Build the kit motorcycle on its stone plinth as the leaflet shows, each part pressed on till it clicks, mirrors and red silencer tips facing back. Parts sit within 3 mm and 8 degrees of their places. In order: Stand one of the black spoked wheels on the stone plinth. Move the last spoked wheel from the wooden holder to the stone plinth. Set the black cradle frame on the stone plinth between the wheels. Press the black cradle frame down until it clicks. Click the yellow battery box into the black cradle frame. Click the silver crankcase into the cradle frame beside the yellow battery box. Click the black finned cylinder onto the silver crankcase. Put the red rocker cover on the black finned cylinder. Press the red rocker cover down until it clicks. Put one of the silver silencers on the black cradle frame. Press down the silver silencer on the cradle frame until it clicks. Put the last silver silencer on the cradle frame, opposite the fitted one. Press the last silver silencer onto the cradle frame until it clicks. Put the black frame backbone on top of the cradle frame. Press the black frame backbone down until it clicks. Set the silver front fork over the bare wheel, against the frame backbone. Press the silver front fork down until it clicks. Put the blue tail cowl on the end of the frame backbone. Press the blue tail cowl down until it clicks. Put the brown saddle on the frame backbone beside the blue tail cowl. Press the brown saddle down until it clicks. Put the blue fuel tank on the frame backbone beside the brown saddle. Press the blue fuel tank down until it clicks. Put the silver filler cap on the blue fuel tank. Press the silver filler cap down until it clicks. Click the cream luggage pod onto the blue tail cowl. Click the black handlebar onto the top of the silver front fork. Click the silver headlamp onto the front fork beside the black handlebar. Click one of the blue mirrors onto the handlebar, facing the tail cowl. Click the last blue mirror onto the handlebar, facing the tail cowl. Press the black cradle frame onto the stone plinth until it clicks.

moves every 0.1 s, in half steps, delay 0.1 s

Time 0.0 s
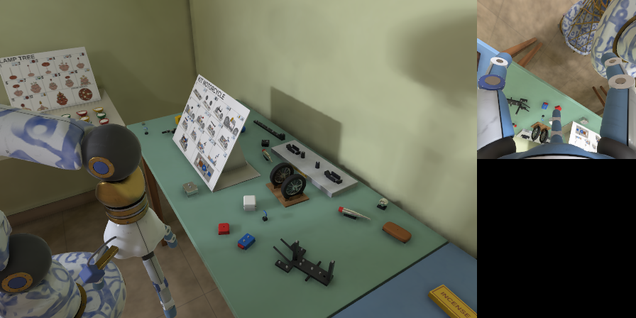C532 R454612339500600500437500578142t500418647i571541647m429541647e374538343

hold
R500496500
R500486500e500486500
R500474500e500472500
R500462500e500460500
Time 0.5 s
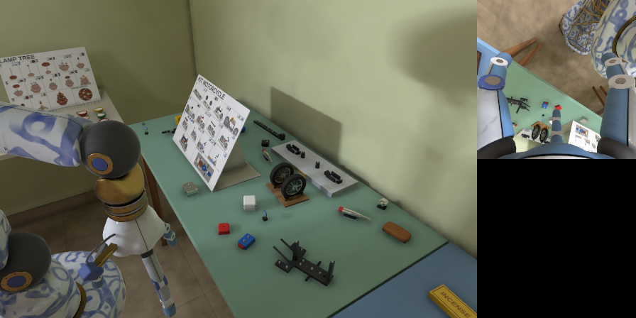C532 R454610339500600500437500578142t500418647i571541647m429541647e374537343

R500452500e500458500
R500444500e498456499
R500450500e500456500
R500456500e500456500
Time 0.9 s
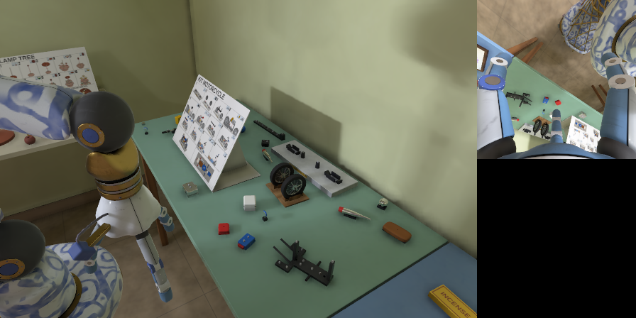C532 R454598339500600500437500578142t500418647i571541647m429541647e374526343

R500458500e502456501
R500458500e500456500
R500458500e500456500
R500454500e500456500
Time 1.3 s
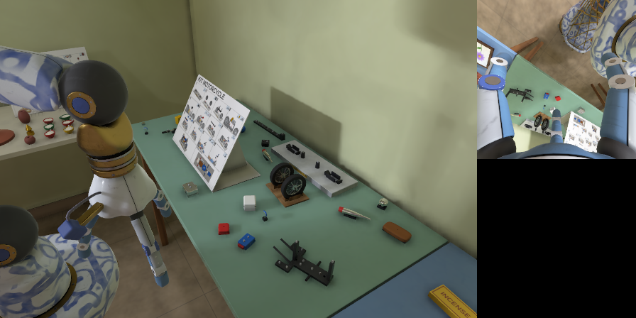C532 R454589339500600500437500578142t500418647i571541647m429541647e374517343

R500454500e500456500
R500456500e500456500
R500458500e500456500
R500456500e500456500
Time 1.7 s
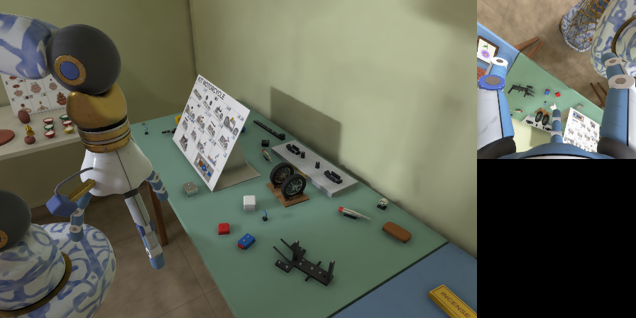C532 R454580339500600500437500578142t500418647i571541647m429541647e374508343

R500456500e500456500
R500462500e502456501
R500476500e502462501
R500490500e503480500
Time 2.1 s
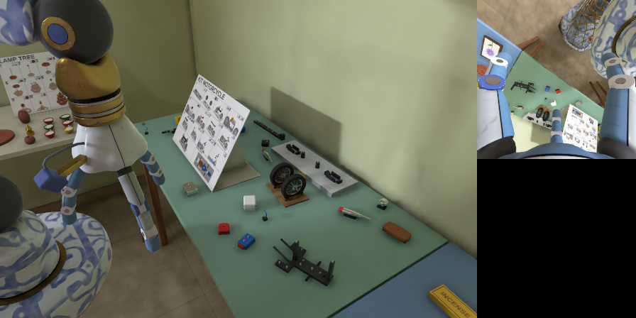C532 R454573339500600500437500578142t500418647i571541647m429541647e374501343

hold
R500498500
hold
hold
R513506502t500502500i498499500m502499500
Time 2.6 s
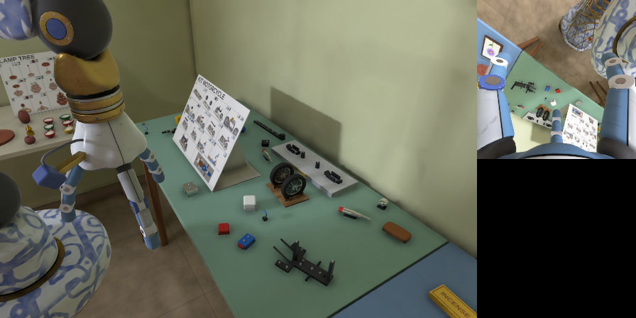C532 R454572339500600500437500578142t500418647i571541647m429541647e374498343

R530516507t500508500i493496500m507496500
R547534517t500512500i490494500m510494500
R556552526500502500500t500511500i490495500m509495500
R551572542t500508500i491495500m509495500
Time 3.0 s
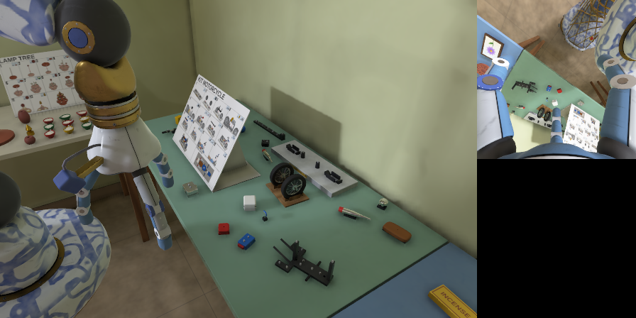C532 R460576341500600500437500578132t500426647i564537647m436537647e380497346

R540590557500502497500t500506500i491495500m509495500
R521604567500502497500t500505500i491494500m509495500
R507612572t500505500i491495500m509495500
R500614574501504498500t500507500i491495500m509495500
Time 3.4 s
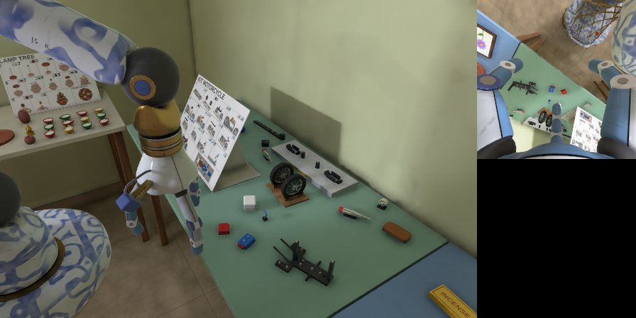C532 R468597353499600500439500579107t500436647i552530647m448530647e398498357

R501614573t500508500i490495500m509494500
R506604564t500508500i490494500m509494500
R510590554501502498500t500508500i490494500m510494500
R509566539t500508500i490494500m510494500
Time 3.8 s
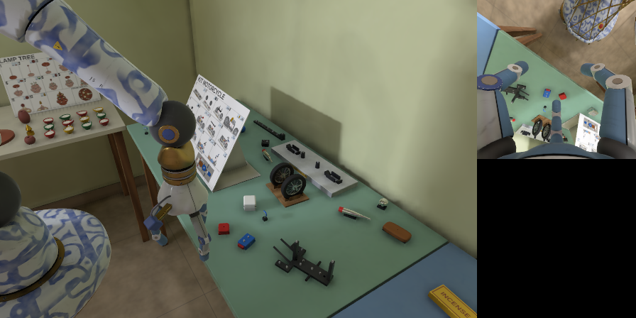C532 R469617366499600500440500580087t500444647i542525647m457525647e409501365

R507542525t500508500i489494500m511494500
R502520511t500509500i494496500m510495500
Rt500512500i495497500m505497500
Rt500512499i497498499m504498499
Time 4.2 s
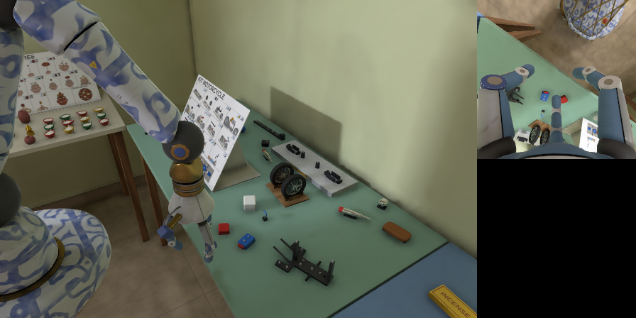C532 R471627372500600500441500580063t500454647i531518647m469518647e417504371

Rt500502499m503498499
Rt500504498i491495497m509495497
Rt500503500i499499500m501500500
B503502499
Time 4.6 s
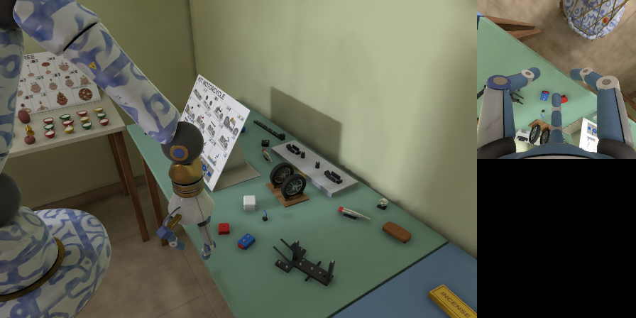C532 R471628372500600500441500580047t500463646i525515645m475514645e417504370

Rt500503501 B508506498
Rt500501500i498499500m502499500 B514510496
Rt500507498i489494496m510494496 B520514493
R502500501t500501500i501501500m499500500 B526518491
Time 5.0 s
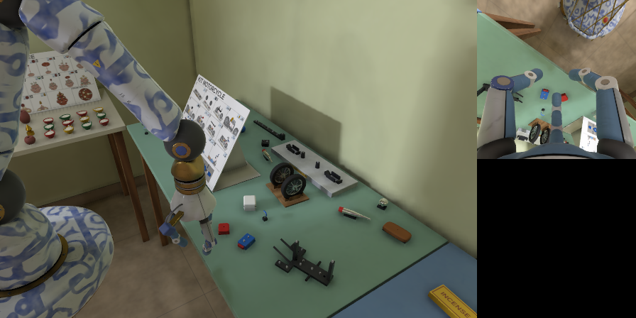C532 R472628375500600500441500581047t500467646i527515646m474516646e418504374

B531522490
Rt500498501 B536525489
B540528488
B543530486
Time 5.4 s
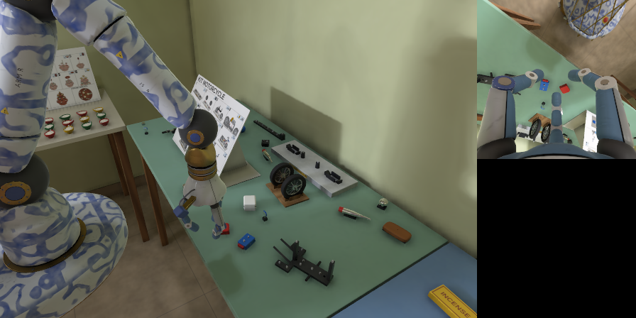C532 R478628389500600500444500583046t500468646i527516646m474515646e425504392

B545532485
B547533485
B548534485
B548533485
